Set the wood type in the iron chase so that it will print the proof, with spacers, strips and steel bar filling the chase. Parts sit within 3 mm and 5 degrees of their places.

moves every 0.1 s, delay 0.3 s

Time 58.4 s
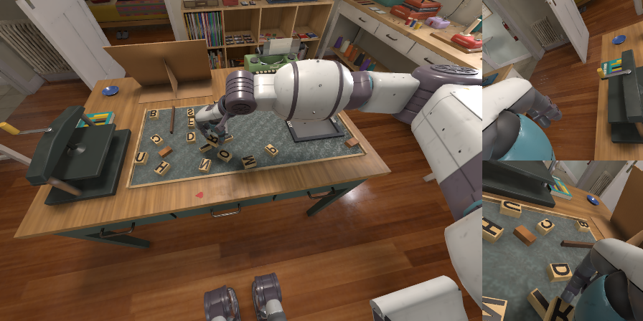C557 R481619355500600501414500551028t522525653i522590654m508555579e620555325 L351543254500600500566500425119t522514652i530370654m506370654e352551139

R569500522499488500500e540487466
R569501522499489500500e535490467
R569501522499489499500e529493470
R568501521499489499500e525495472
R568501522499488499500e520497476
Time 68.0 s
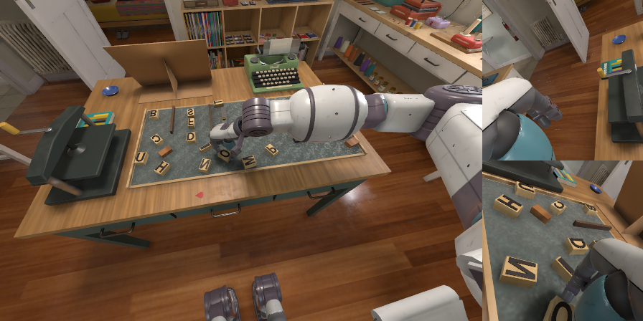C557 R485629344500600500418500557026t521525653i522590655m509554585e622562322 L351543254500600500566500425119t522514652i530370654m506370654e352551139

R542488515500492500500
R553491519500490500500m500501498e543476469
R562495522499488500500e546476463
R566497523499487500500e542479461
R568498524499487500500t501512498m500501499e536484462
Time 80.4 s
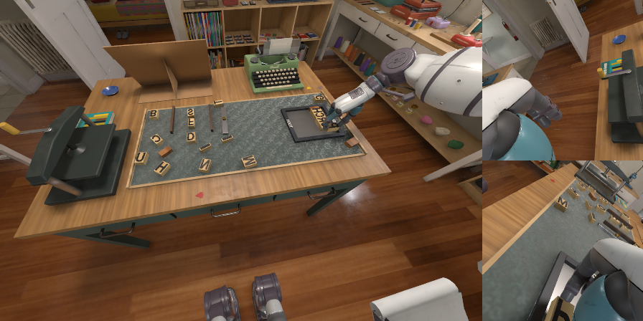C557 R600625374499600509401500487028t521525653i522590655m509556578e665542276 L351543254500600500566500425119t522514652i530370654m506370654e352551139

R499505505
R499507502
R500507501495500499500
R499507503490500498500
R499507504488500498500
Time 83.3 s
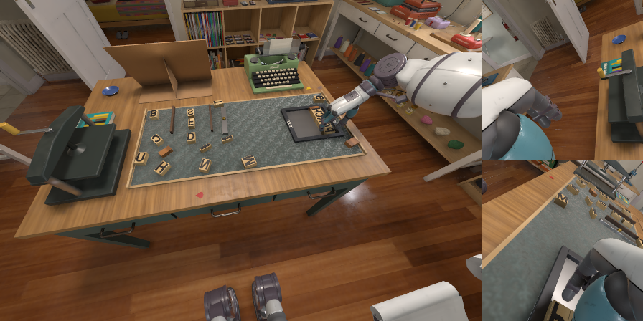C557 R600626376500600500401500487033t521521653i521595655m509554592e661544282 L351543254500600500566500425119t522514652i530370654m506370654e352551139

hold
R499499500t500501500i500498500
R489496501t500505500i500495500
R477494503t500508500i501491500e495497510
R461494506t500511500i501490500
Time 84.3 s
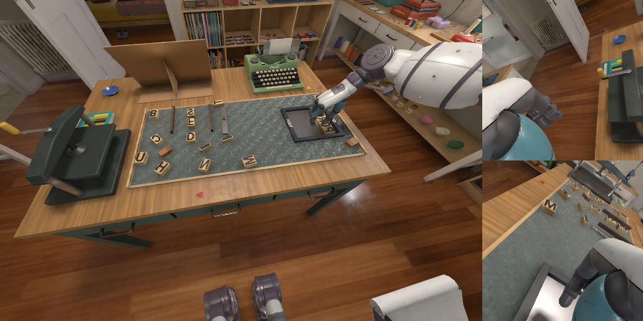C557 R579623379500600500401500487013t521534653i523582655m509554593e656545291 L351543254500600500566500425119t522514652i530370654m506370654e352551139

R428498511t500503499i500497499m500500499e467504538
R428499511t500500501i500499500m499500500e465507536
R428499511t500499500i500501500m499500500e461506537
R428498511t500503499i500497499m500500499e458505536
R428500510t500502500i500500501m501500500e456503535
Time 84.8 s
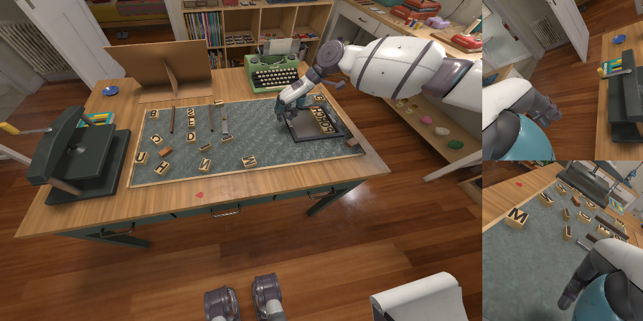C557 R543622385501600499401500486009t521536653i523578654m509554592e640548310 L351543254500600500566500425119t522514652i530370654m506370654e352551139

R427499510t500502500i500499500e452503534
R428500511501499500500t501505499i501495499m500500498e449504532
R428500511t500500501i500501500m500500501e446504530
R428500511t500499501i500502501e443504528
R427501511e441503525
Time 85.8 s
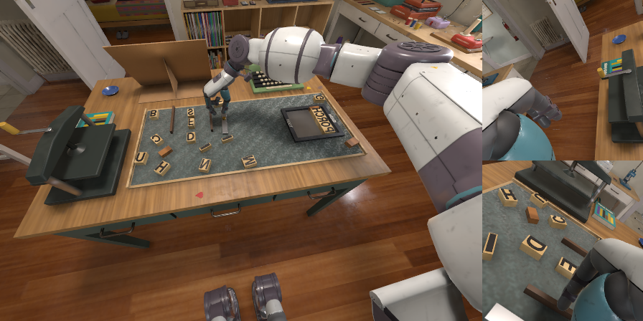C557 R469622396501600499401501485008t522538654i524578655m509554593e585552341 L351543254500600500566500425119t522514652i530370654m506370654e352551139

R429503511e425504503
R434503510e427504498
R442503509e433504494
R456506508e445503492
R469508506e458503493
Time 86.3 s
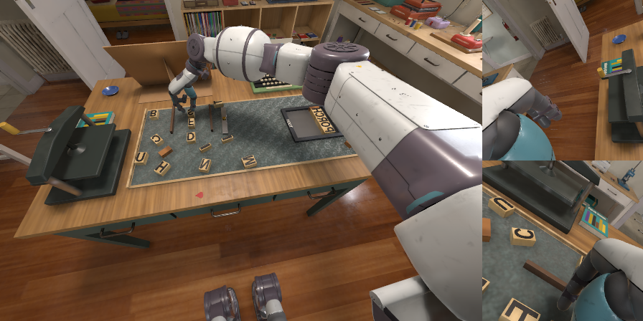C557 R433623402501600499401500485008t522538654i524578655m509554593e547554344 L351543254500600500566500425119t522514652i530370654m506370654e352551139

R484505504
R494502502501500501500
hold
R501500501
hold
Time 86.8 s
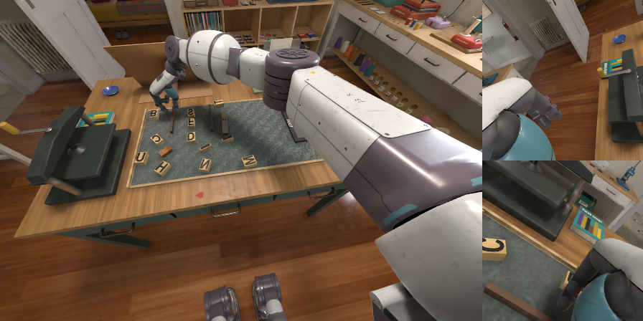C557 R419625404500600499401500485008t522538654i524578655m509554593e529555341 L351543254500600500566500425119t522514652i530370654m506370654e352551139

hold
R501501495
R502502489
R503506486
R503509487
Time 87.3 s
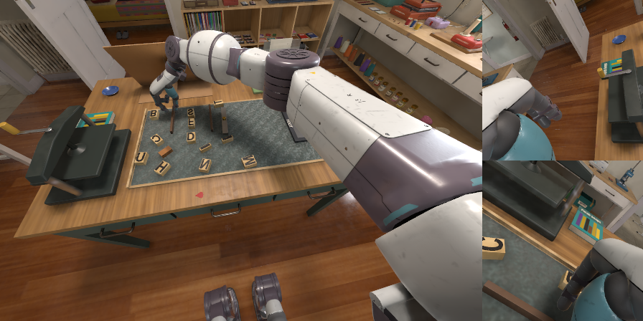C557 R419625404500600500401500485008t522538654i524578655m509554593e530555342 L351543254500600500566500425119t522514652i530370654m506370654e352551139

R501512491
R500514497
R500514500
R500512500
R500506500
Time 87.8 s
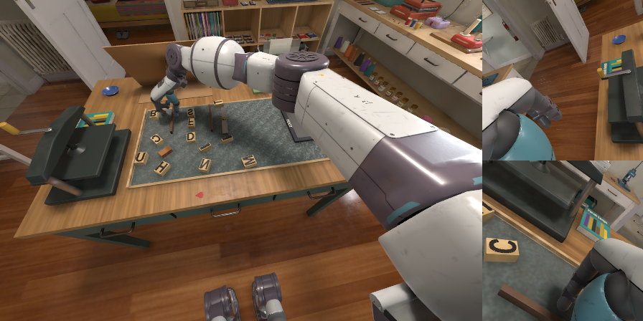C557 R419630399500600500401500485008t522538654i524578655m509554593e535558342 L351543254500600500566500425119t522514652i530370654m506370654e352551139

hold
hold
Rt500503500i500497500
Rt500506500i501494500
Rt500506500i501493500
Rt500506500i501493500
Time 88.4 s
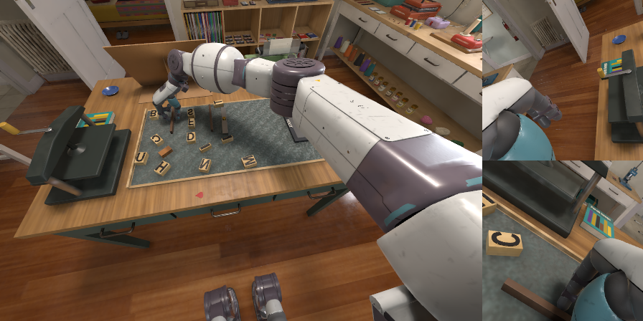C557 R420633399500600500401500485007t522538654i524578655m509554593e534560342 L351543254500600500566500425119t522514652i530370654m506370654e352551139

Rt499505500i500493500
Rt500502499i500497499
Rt500505498i501493497m500500498
Rt501510496i502489495m500499496
Rt502513496i502488496
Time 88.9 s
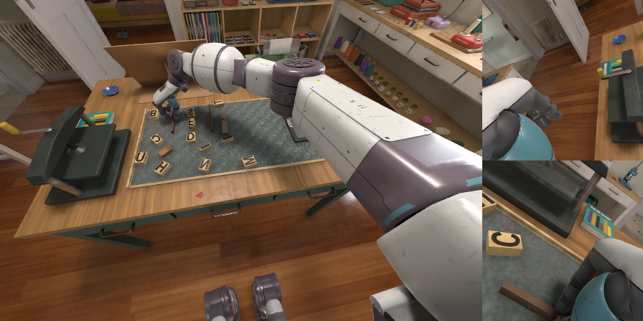C557 R420633399500600500401500485000t521544654i524571656m509554593e534560342 L351543254500600500566500425119t522514652i530370654m506370654e352551139

R500497500i502488496m500500496
R500492500m500500496
R500483500m500500496e503487503
R502477500500501500500m500500496
R511477500500505500500
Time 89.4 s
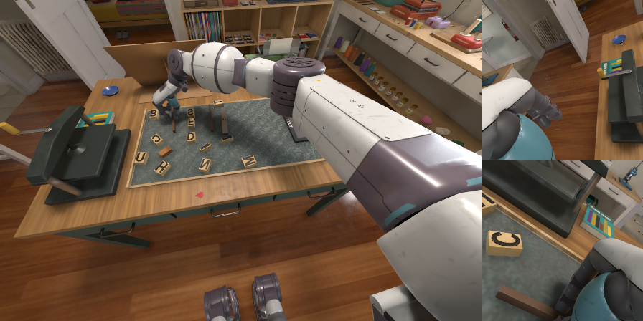C557 R420632399500600500401500485000t521545653i524570655m509554587e534559342 L351543254500600500566500425119t522514652i530370654m506370654e352551139

R523483499500511500500m500500496
R539486500500519500500e559478509
R550489499500525500500m500500497e571470506
R558493498500529500500m500501498e573466502
R560496496499530501500e569466497
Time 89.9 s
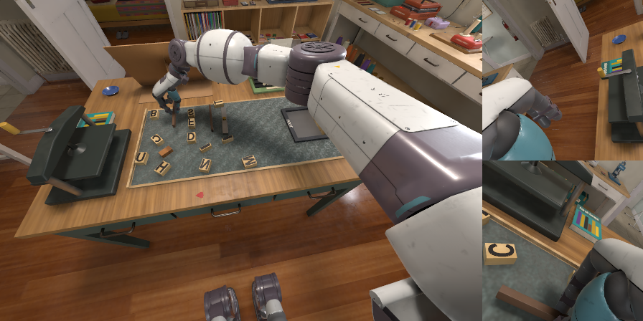C557 R428623398500600501400500500000t521545653i524570655m509554582e549551345 L351543254500600500566500425119t522514652i530370654m506370654e352551139

R560498497499530501500m500502498e563472493
R559499497499530500500e560492489
R560499498499531500500e560512485
R565499499499534500500e559514482
R570499499499536500500e555508480
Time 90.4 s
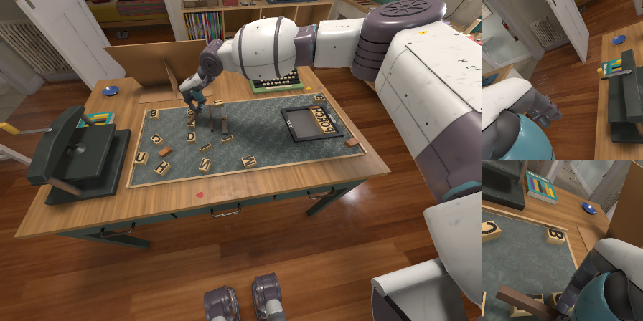C557 R458620397500600501413500549000t521545653i524570655m509556579e583537343 L351543254500600500566500425119t522514652i530370654m506370654e352551139

R572499498500537499500e551501479
R572499498500537499500e545501479
R571500498499537499500e538503480
R572501499499537498500e535502480
R572501499499538498500e531500481
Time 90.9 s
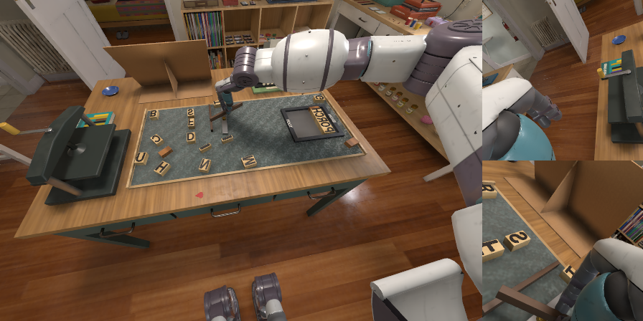C557 R493619396499600500458499591000t521545653i524570655m509556578e611541332 L351543254500600500566500425119t522514652i530370654m506370654e352551139

R572501499499538498500e527500482
R572501499499537498500e526499482
R572502499499537498500e523500483
R572503498499537498500e520500484
R572502498499538498500e519501484
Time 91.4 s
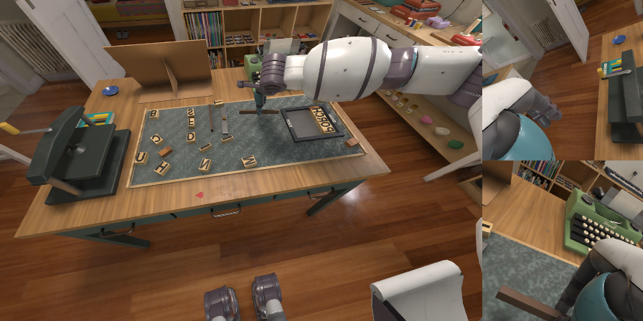C557 R529620395498600500522500598000t521545653i524570655m509556578e628542321 L351543254500600500566500425119t522514652i530370654m506370654e352551139

R573502499499538498500e517501485
R571503498498536498500e514498487
R565504498498533498500e512495489
R556505499498529499500
R543507499499523499500
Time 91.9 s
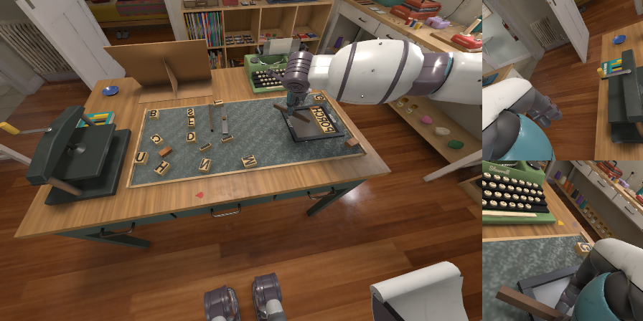C557 R565620393499600501576500565000t521545653i524570655m509556578e639542312 L351543254500600500566500425119t522514652i530370654m506370654e352551139

R529507500499516499500
R514505500
hold
R500500500
R500500500499501499500
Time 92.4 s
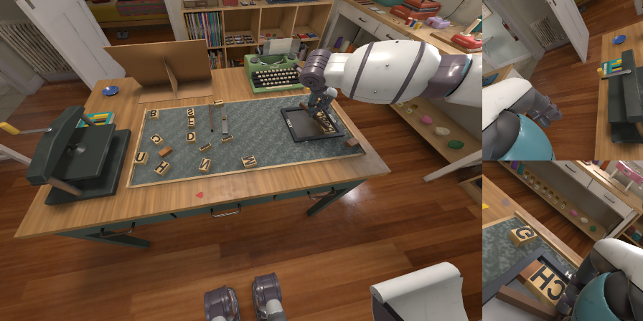C557 R585623392499600501594501535000t521545653i524570655m509556578e643542308 L351543254500600500566500425119t522514652i530370654m506370654e352551139

hold
hold
R497505502503507500500
R494510504506512501500
R494513503506510501500
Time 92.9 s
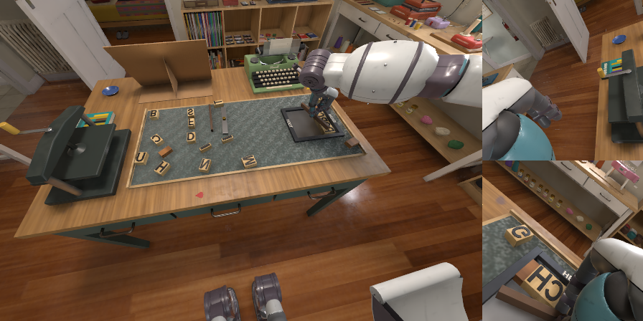C557 R585623392500600500594500534000t521545653i524570655m509556578e643542309 L351543254500600500566500425119t522514652i530370654m506370654e352551139

R498512501505504501500e499502501
R501510497
R502507496
R501505494t504511497
R501504495
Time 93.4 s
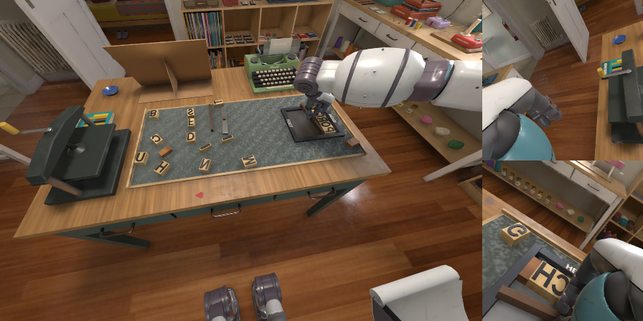C557 R584628393499600508597499523000t521545653i524570655m509556578e641544310 L351543254500600500566500425119t522514652i530370654m506370654e352551139

R500504498497500500500
R500505501494502499500
R499505504494507499500t501512496
R499505504495512499500
R499504503497514500500
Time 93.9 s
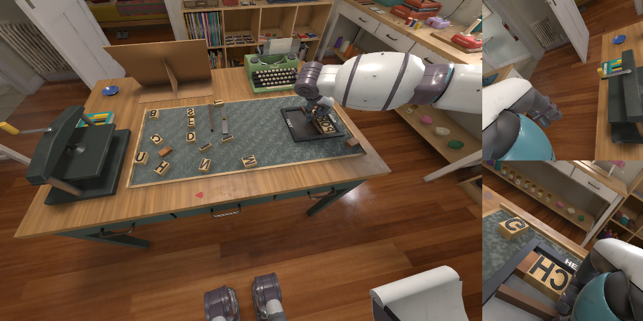C557 R584631392499600505598500522000t523545653i525570655m509556578e640545311 L351543254500600500566500425119t522514652i530370654m506370654e352551139

R500503501499513500500
R500502501500508500500
hold
hold
hold
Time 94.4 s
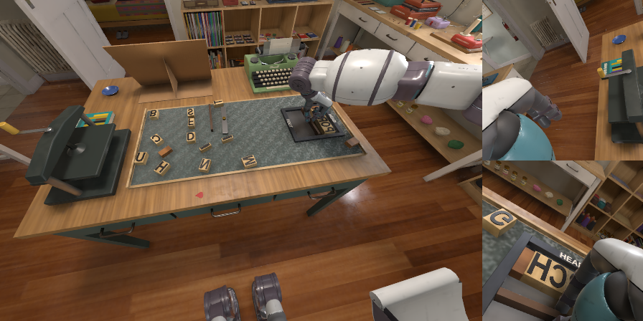C557 R584632393500600500600500502000t522545653i524570655m509556578e635548316 L351543254500600500566500425119t522514652i530370654m506370654e352551139

Rt501506498i501494498
R500502500500500500500t501500500i500499500
Rt500499500i500501500
Ri500501500
Rt500499500i500501500
R500500500i500502500
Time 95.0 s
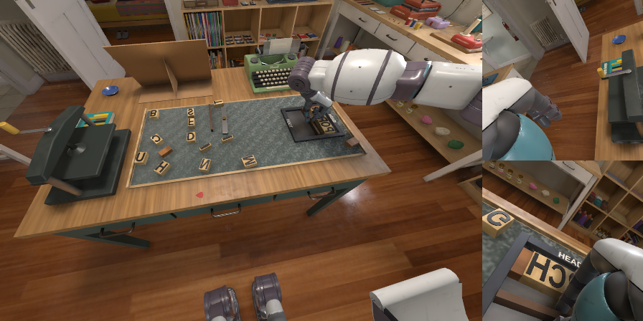C557 R584632393500600500600500502000t521544653i524571655m509556578e634548316 L351543254500600500566500425119t522514652i530370654m506370654e352551139

Rt500496500i499506500m500500501
Rt500495500i499507500m500501504
Rt500497500i499506499m500498508
Ri499502500m500498510
R500497500m500499506
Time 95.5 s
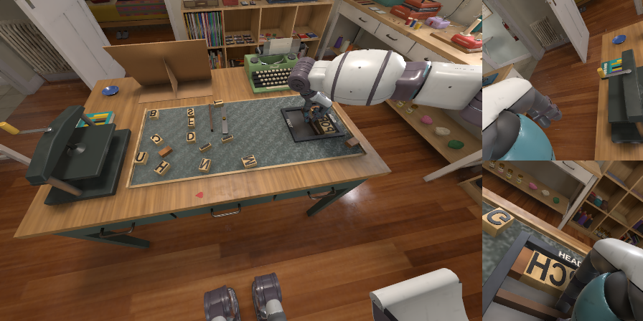C557 R584633393500600500600500502004t521541653i524575655m509556579e634548316 L351543254500600500566500425119t522514652i530370654m506370654e352551139

R500491500i500499500m499501504
R499486501499500506500i500498500m499500503e507490495
R497483502497500516500m500499504
R490486501497500519500m500500502
R480494498498500512500m500500502
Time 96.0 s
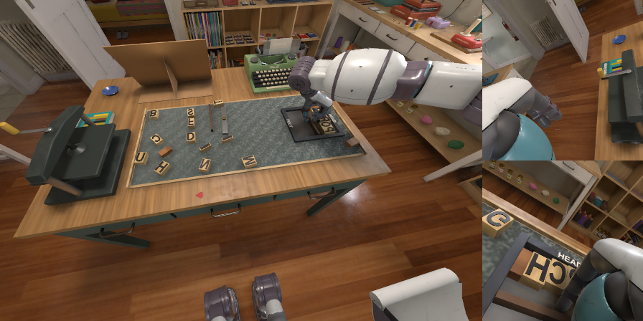C557 R584631393499600500600501502007t521539653i523578655m508555589e635546315 L351543254500600500566500425119t522514652i530370654m506370654e352551139

R477504497
R484512498
R498513500
R509509501
R516503502
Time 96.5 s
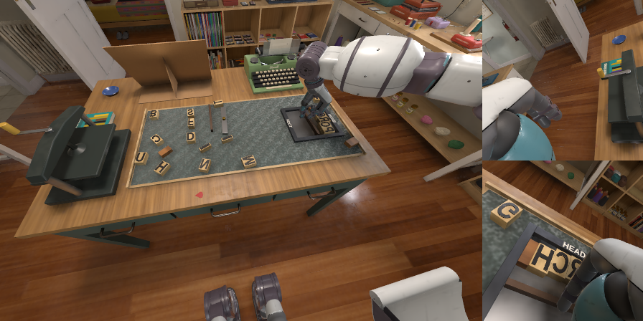C557 R575628392481598497598520502006t521539653i523577655m508554593e637546314 L351543254500600500566500425119t522514652i530370654m506370654e352551139

R517501502
R516500503
R516500503e507495494
R517500503
R517500503i500501500
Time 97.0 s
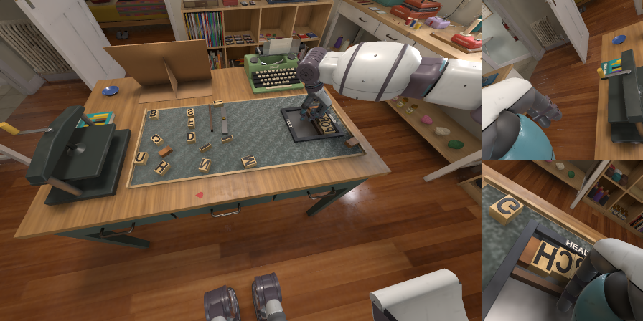C557 R580631393480598497598520502006t521539653i523577655m508554593e639547312 L351543254500600500566500425119t522514652i530370654m506370654e352551139

R514500502
R509500501
R501500500
R493500499i499505501
R490498498i499505501
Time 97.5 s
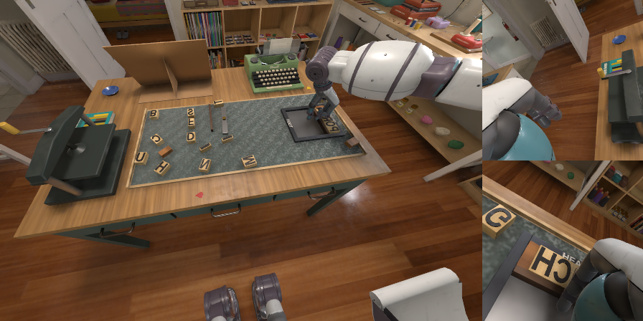C557 R588631394480598497598520502005t521539653i524574654m508554593e642546309 L351543254500600500566500425119t522514652i530370654m506370654e352551139

R490494499
R493487499501500494500i500499500
R493482499503500484500
R494484499503500481500e481495518
Re486496513
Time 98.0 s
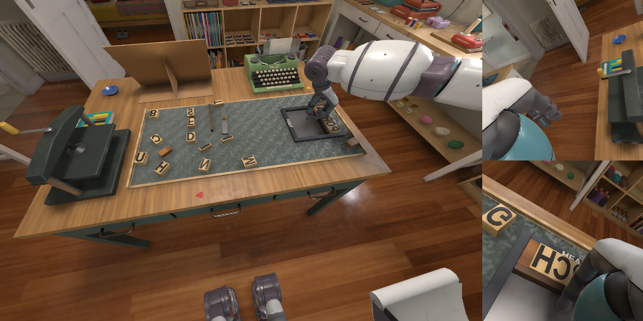C557 R585629394481598497598519502007t521539653i523578655m508554593e640545310 L351543254500600500566500425119t522514652i530370654m506370654e352551139

hold
R501501499500500499500
hold
hold
R489497497500499500500t500499500i500502500
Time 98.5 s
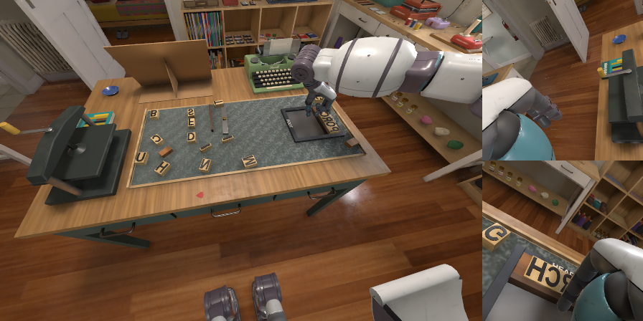C557 R584624394500600500600500502006t521539653i523577655m508554593e636544315 L351543254500600500566500425119t522514652i530370654m506370654e352551139

R477494494500497500500t500495500i499505500
R462493489500495500500t500492500i499508500
R451495485500493500500t500490500i499510500e482500515
R440497481499492500500t500489500i499511500e473500521
R433498480499491500500t500489500i498511500e467494525
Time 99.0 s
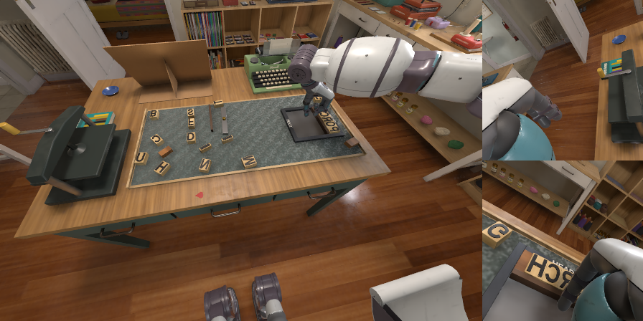C557 R578623392500600501600500505010t521536653i523580655m508554593e633545317 L351543254500600500566500425119t522514652i530370654m506370654e352551139

R429498480500490500500t500489500i499510500e460485528
R430499479500490500500e455477529
R430498479499490500500e449472529
R431499478499490500500e448479526
R430498479499490500500e443478524
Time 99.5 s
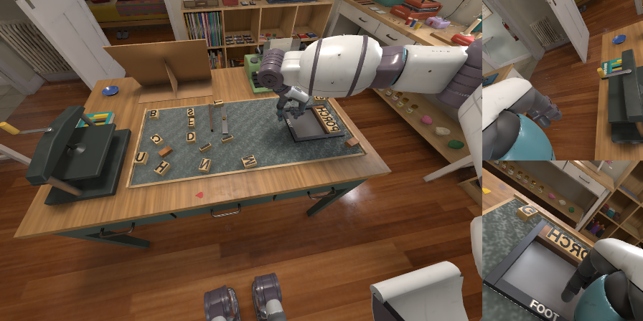C557 R546621383500600501598499520035t521520653i521596655m508554593e615540330 L351543254500600500566500425119t522514652i530370654m506370654e352551139

R431499479499491501500e441485521
R430499479499491501500e445501517
R431501478499490500500e445512514
R430501479500490500500e444510511
R430501479500490501500e440506509
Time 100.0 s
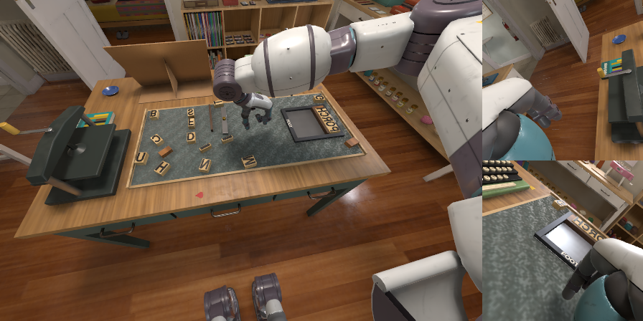C557 R511620372500600501593499536038t521518653i522598655m508554593e587532342 L351543254500600500566500425119t522514652i530370654m506370654e352551139

R429500479500490501500e439505506
R431502478500490500500e437506502
R430501479500490501500e437504498
R430502479500490501500e437504495
R431504478500490501500e437506492
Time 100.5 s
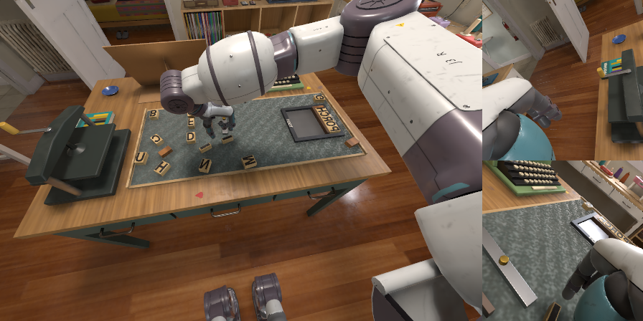C557 R475620361501600500585499552038t521518653i522598655m508554593e556535346 L351542254500600500566500425119t522514652i530370654m506370654e352550139

R431503479500490501500e439505489
R436503481500491501500e445505487
R444504483501492501500e453514486
R457505487501494501500e467523488
R470507491501495501500e480526491
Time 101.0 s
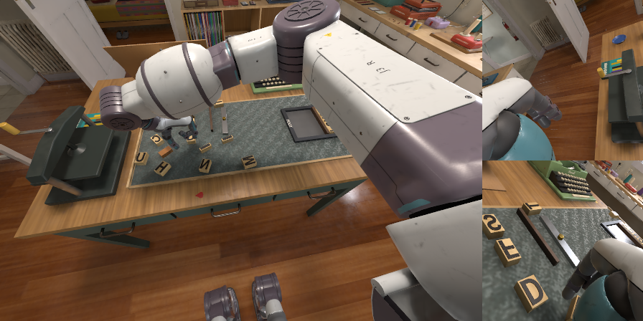C557 R439622351501600499575500566038t521518653i522598655m508554593e524538342 L351543254500600500566500425119t522514652i530370654m506370654e352551139

R485506496e491519495
hold
R500500501
hold
hold
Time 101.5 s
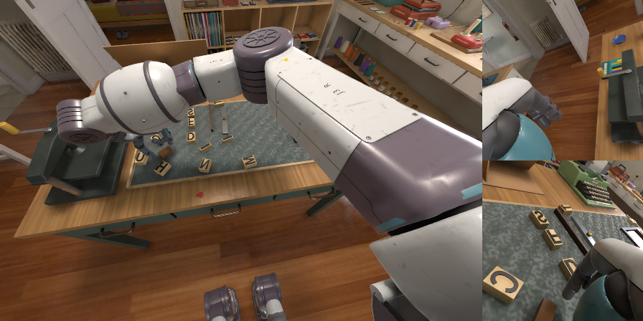C557 R422625346501600500569499572038t521518653i522598655m508554593e513547338 L351543254500600500566500425119t522514652i530370654m506370654e352551139

R499506507500499500500e504511500
R498512513e505520499
R499516511499499500500e503521498
R499514505
R500513500
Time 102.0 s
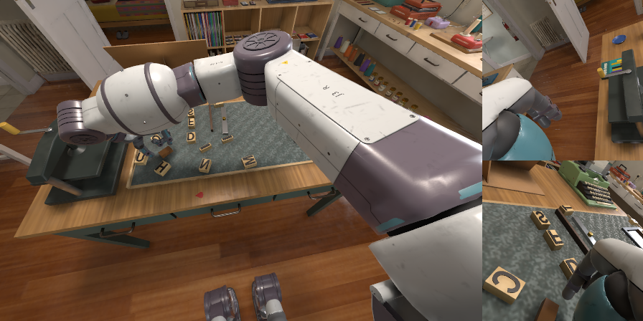C557 R422626348500600500569500573038t521518653i522598655m508554593e514551338 L351543254500600500566500425119t522514652i530370654m506370654e352551139

R500511499e502514498
R500507499
hold
hold
hold
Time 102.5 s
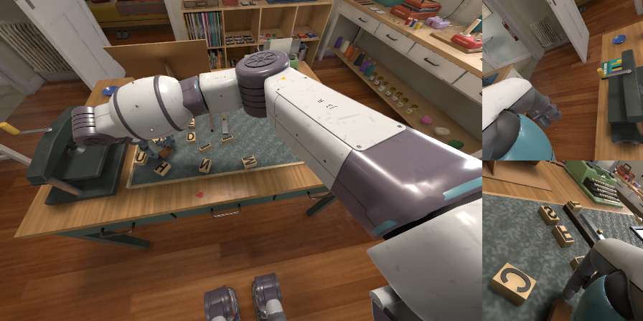C557 R422633350500600499568500573038t521518653i522598655m508554593e514558337 L351543254500600500566500425119t522514652i530370654m506370654e352551139

R500500500
Rt501505500i500496500
Rt500506500i500494500
Rt500506500
Rt500504500i501493500
Rt500504500i501493500
Rt501500500i500497500
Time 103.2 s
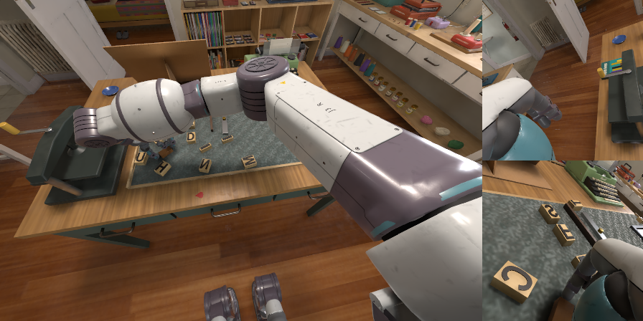C557 R422633350500600500568500573032t521522653i522594655m508554593e514558336 L351543254500600500566500425119t522514652i530370654m506370654e352551139

Rt500505499i500495499m500500498
Rt501510499i501490498m500499496
Rt501513498i502488497
Rt501512498i501489498m500500496
R500498500t501514498i502487498m500500496
